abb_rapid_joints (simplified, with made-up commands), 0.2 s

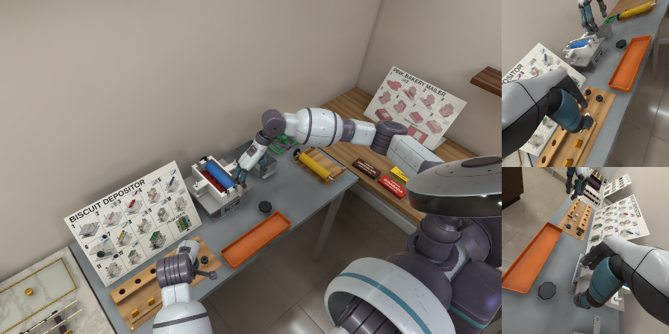R joints 76 38 -68 95 85 -71 -30, 677 -64 1032, 0 -13 -99, 15 98 -13, 72, tips 21 12 153, 34 105 155, 9 105 155. L joints 11 51 1 123 63 -75 -10, 523 332 993, 1 0 -100, -79 61 -1, 11, tips 21 -36 153, 23 -80 155, 9 -54 93. Torso joints 555. Base. Camera 27 564 2052, 50 -47 -73, -66 -75 4
T_ROB_R: MoveAbsJ [76.1,38.0,-68.2,95.3,85.4,-71.2,-30.5], v10, fine, tool0;
T_ROB_R: g_MoveTo 72.5;
T_ROB_R: Set_thumb [20.9,11.8,153.3];
T_ROB_R: Set_index [34.0,104.7,155.0];
T_ROB_R: Set_middle [9.1,104.7,154.8];
T_ROB_L: MoveAbsJ [11.3,51.2,0.5,123.5,63.5,-74.9,-10.1], v10, fine, tool0;
T_ROB_L: g_MoveTo 10.8;
T_ROB_L: Set_thumb [21.5,-35.9,153.5];
T_ROB_L: Set_index [23.2,-79.8,154.6];
T_ROB_L: Set_middle [8.7,-54.4,93.3];
Set_torso [554.9];
Set_base [0.0,0.0,0.0];

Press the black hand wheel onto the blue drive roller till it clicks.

T_ROB_R: MoveAbsJ [70.6,44.5,-66.0,102.9,85.5,-65.7,-28.3], v300, fine, tool0;
T_ROB_R: Set_thumb [21.0,12.6,152.8];
T_ROB_R: Set_index [34.1,105.1,155.0];
T_ROB_R: Set_middle [9.1,104.4,154.8];
T_ROB_L: MoveAbsJ [11.5,51.2,0.3,123.5,63.4,-75.0,-10.0], v10, fine, tool0;
T_ROB_L: g_MoveTo 11.2;
T_ROB_L: Set_thumb [20.8,-35.7,152.9];
T_ROB_L: Set_index [22.6,-80.1,154.6];
T_ROB_L: Set_middle [8.7,-54.4,93.4];
Set_base [-0.2,-0.1,0.0];
